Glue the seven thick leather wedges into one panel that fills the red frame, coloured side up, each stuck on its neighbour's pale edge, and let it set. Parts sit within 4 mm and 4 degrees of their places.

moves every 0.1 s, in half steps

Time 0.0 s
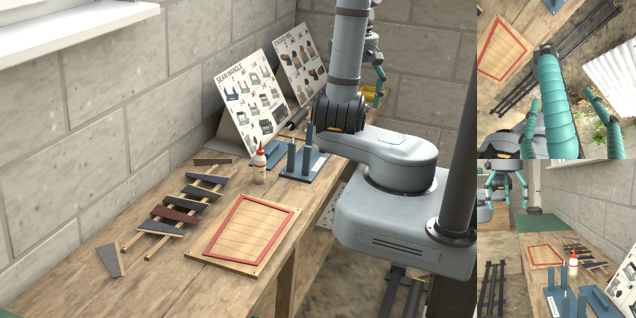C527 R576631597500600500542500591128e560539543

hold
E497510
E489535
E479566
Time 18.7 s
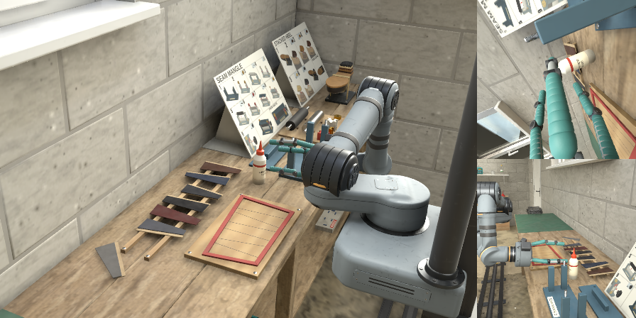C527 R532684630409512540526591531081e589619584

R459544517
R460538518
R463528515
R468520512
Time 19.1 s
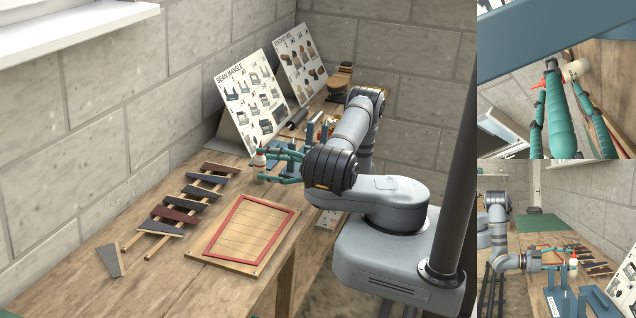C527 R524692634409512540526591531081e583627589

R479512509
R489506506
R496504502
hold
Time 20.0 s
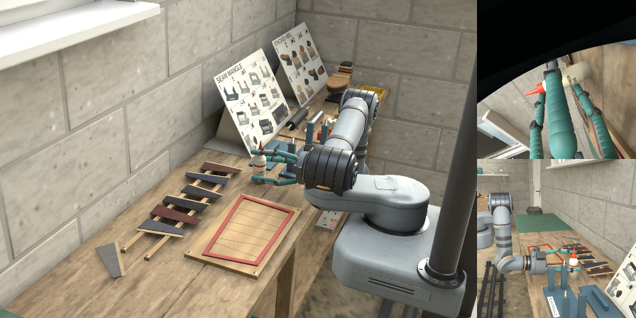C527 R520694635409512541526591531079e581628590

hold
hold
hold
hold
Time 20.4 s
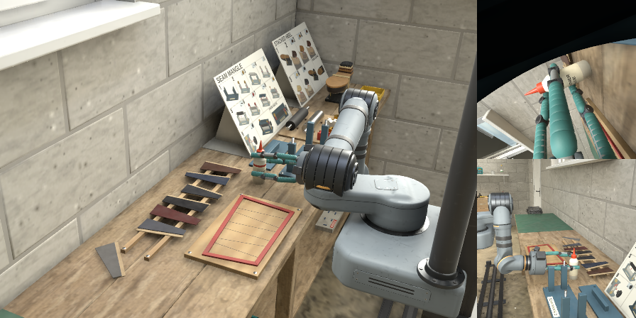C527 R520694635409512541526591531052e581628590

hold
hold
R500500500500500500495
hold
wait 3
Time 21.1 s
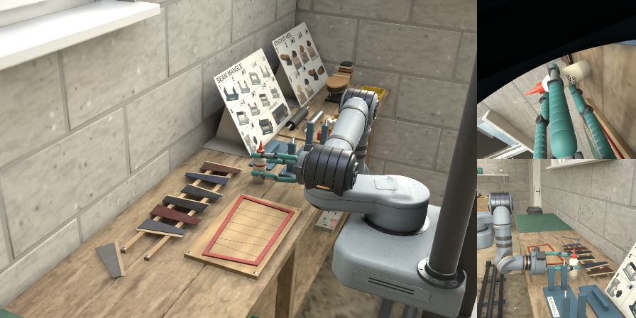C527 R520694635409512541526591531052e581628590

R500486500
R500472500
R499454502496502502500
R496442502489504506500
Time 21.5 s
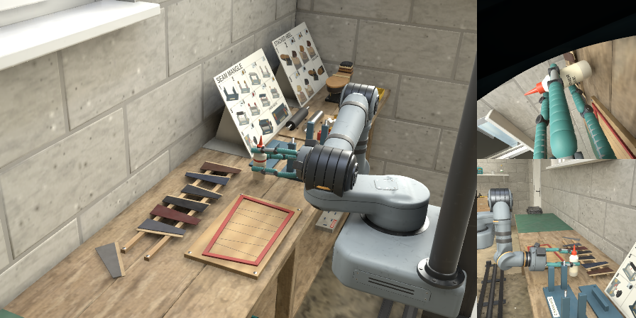C527 R520688635410513541526592529052e580623588

R489454509473508513500
R483474517455514524500
R478490523439522534500
R475496526426528539500
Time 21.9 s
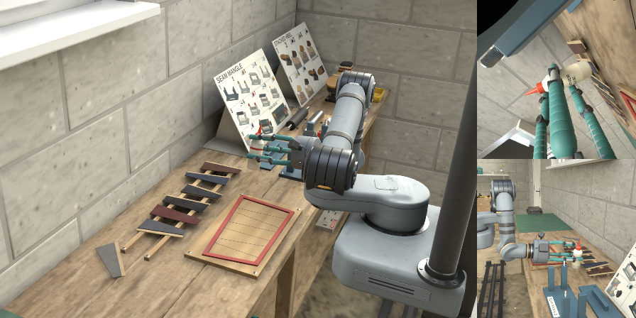C527 R517681639413512547511599495052e576616589

R472498526422530544500
R472500526424530548500
R471500528424530551500
R471500528424530554500
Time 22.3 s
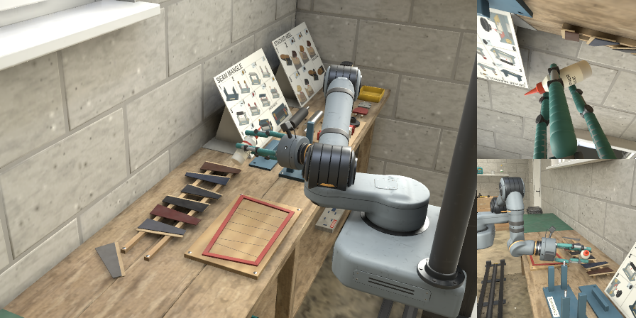C527 R510681645420513559470576443052e567613594

R472500526427530556500
R472500526432530557500
R472500526435530560500
R474500527435530563500
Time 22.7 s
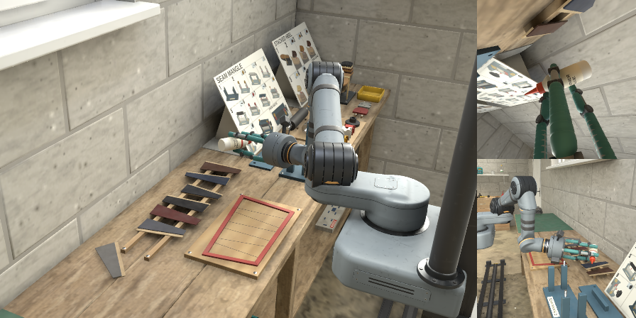C527 R504681651429513569433517428052e556613597

R473500525438530565500
R473500525440532567500
R472500526441532568500
R472498526444530571500
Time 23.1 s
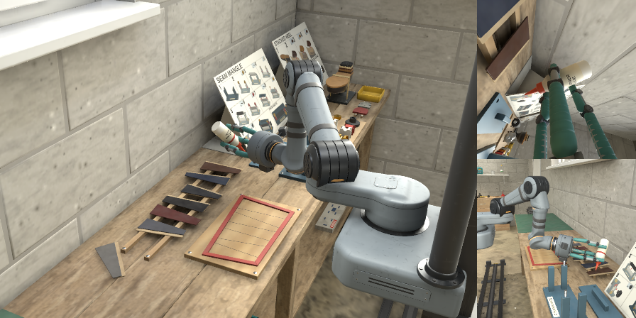C527 R498682657440514578427450453052e542612599

R475498526451528569500
R476498522459526562500
R483498514471518546500
R489500506482510527500
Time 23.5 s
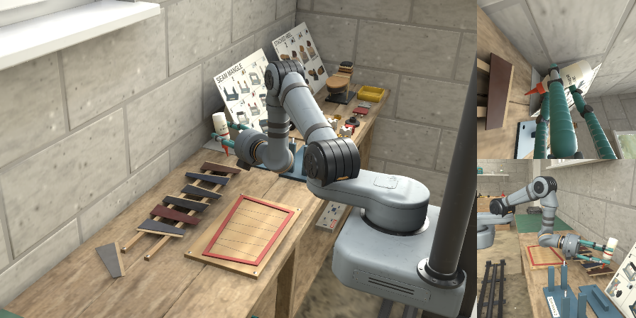C527 R493682661448514585454412486052e532612597

R496498505491504513500
R499498502496502505500
hold
hold
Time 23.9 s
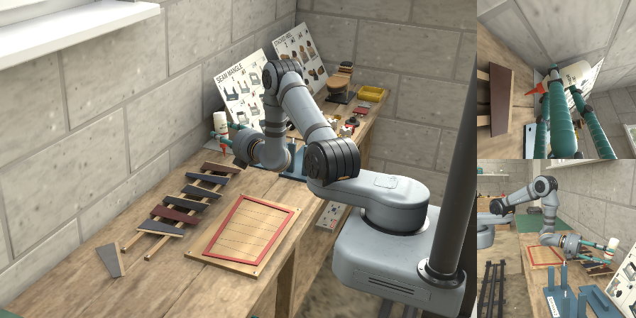C527 R492681662450515585459409492052e530612596

hold
hold
R486504507502500501500
R471512512
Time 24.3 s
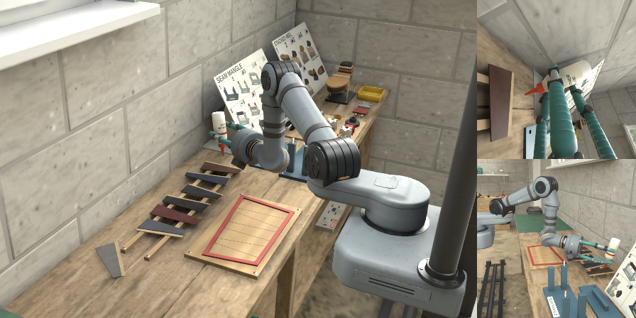C527 R490682663449514585460409491052e530613596

R449522516500502500500
R436526522
R446526517500502500500
R468522509
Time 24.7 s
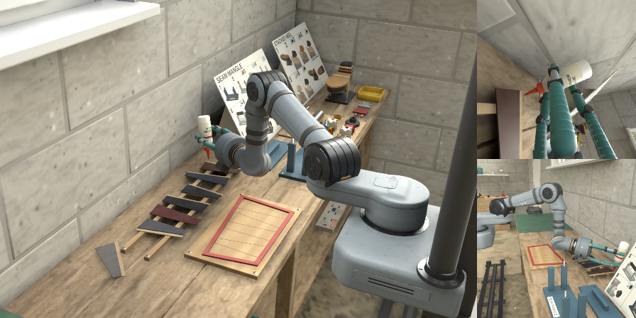C527 R479688667450513586460409491052e521619594

R487516502
R501508498
R512504495
R525502490
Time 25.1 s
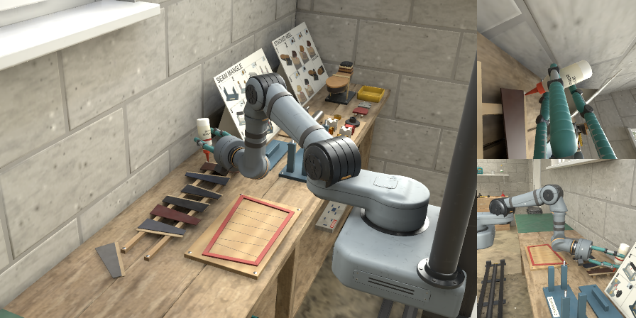C527 R480690666450514586460409491052e520621595

R534500485
R543498481
R547500480
R547502480
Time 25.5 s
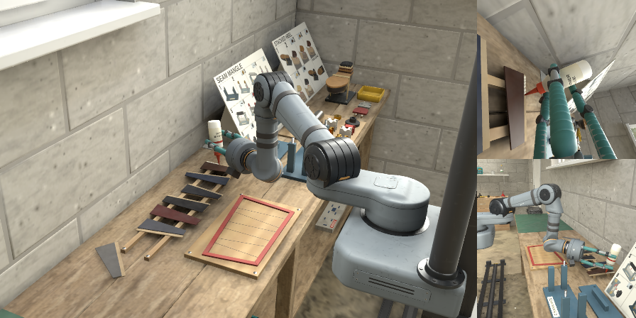C527 R489689662450513586460409491052e525620597

R547502480
R547500480
R548500481
R547502482
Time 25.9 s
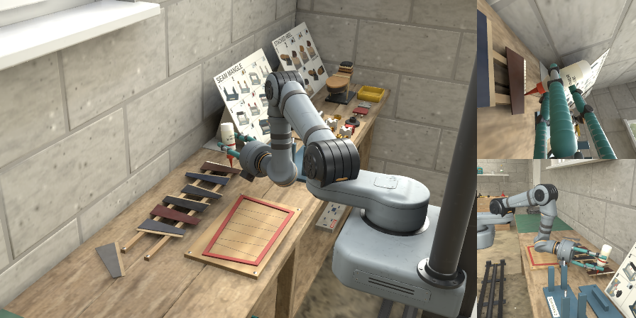C527 R500689657451514586460409491052e533621600

R540502484
R532500485
R519494490
R507486495
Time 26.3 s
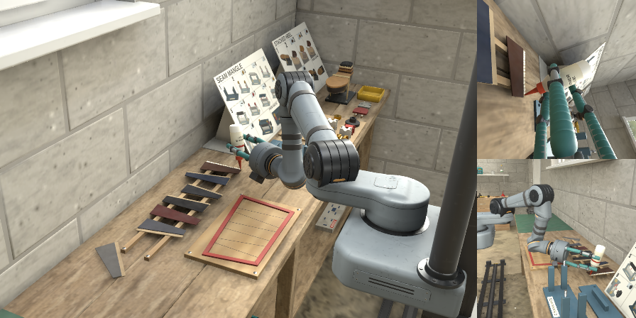C527 R506688654450514586460409491052e539621601

R491480495500496500500
R475478489500490500500
R452480476500482500500
R431482467500474500500
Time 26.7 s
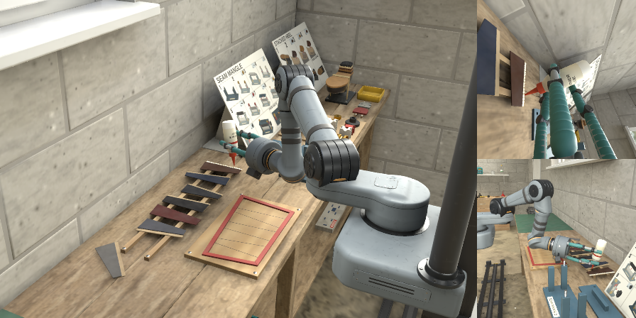C527 R498684651442514580460409487052e539616600

R422484462502472501500
R426484463500472503500
R446488471499478502500
R469492484500488500500
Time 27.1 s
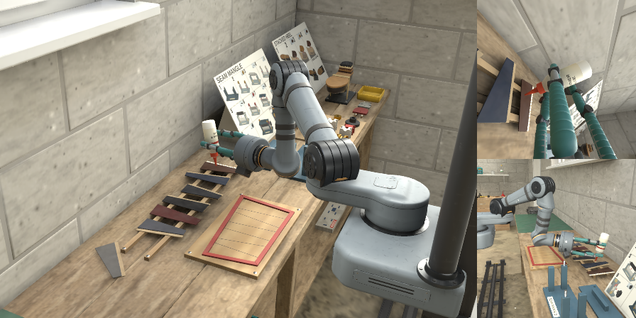C527 R484681644429514569464409481052e535613598

R487496491500494500500
R494498498
hold
hold
hold
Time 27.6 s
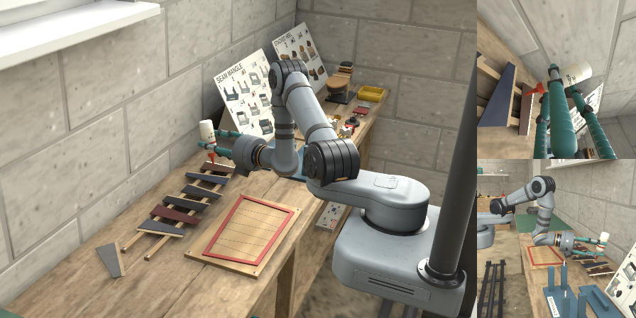C527 R483681643428514568464409480052e535612597

R487504502
R472508508
R449516514
R429522518501500498500
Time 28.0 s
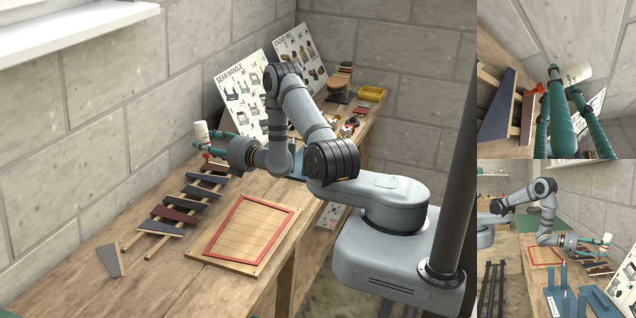C527 R476683645427513567465409480052e529614596

R427522516
R440520514
R464518508
R483518504
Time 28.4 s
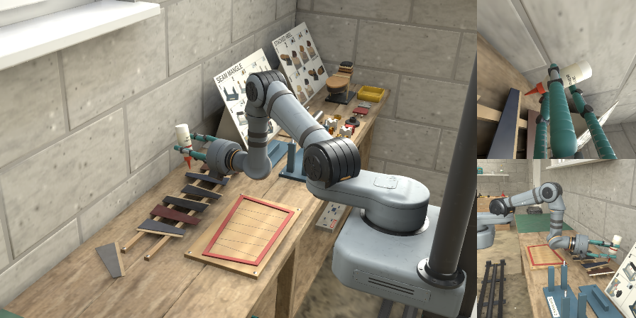C527 R463688648428513568464409479052e520619593

R499512502
R510504498
R524500494
R538498490
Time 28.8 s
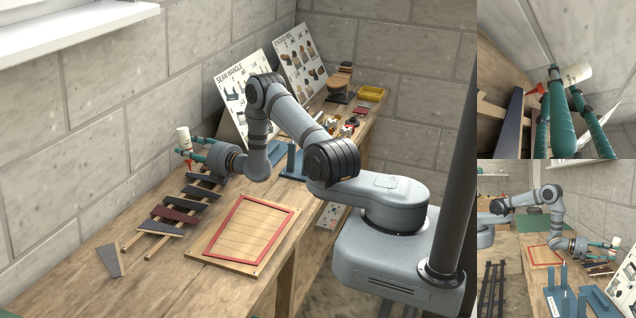C527 R465689648428514568464409480052e521620594

R548498491
R550500491
R552500489
R551500486
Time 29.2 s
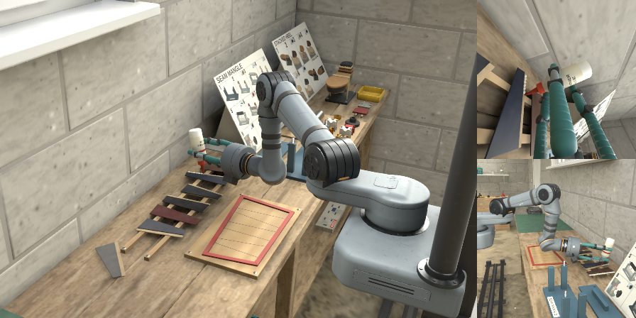C527 R476689645428514568463409480052e528620598

R551498486
R552498489
R552500489
R552500489
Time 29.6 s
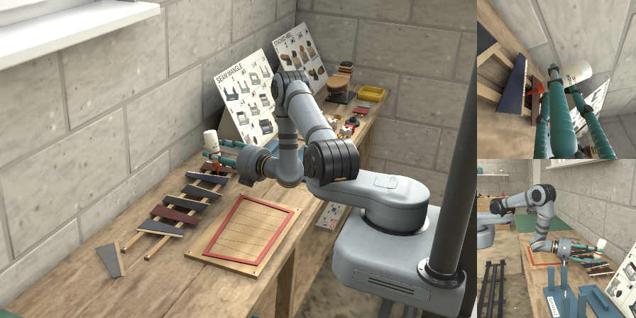C527 R488689642428514568463409480052e538621602

R543500490
R533498492
R520490496
R505482497499498502500
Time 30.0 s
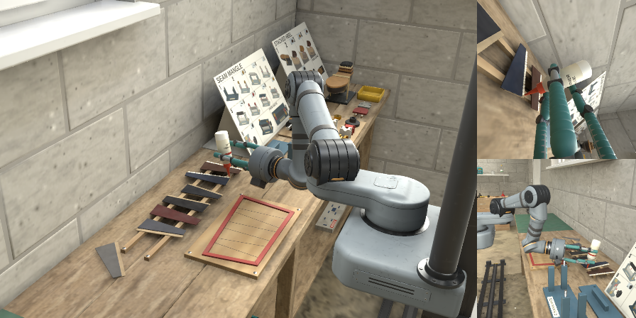C527 R495688641428514568464409480052e547621604

R486480488499494502500
R468482475502488501500
R445484457502480501500
R428484443500474500500
